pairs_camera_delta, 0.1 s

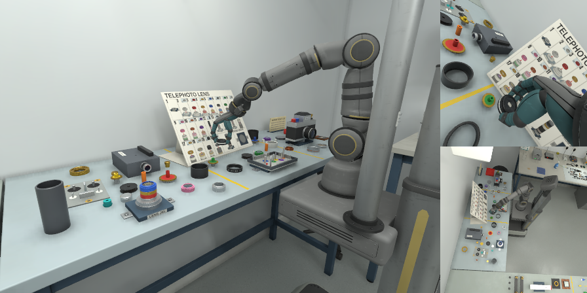R 6 -23 872, -1 96 28, -86 -15 49, 33, tips 14 15 104, 20 62 105, 5 61 105. Base. Camera 314, 2 -96 -27

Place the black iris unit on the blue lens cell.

position x=-17 y=+18 z=-67 rotation rx=+0.0 ry=-5.9 rz=-1.5 grip=-15 thumb thumb_x=+1 thumb_y=+14 thumb_z=-3 index index_x=-1 index_y=-6 index_z=-1 middle middle_x=+0 middle_y=-6 middle_z=-2 | base forward=+0 left=+0 turn_left=+0.0
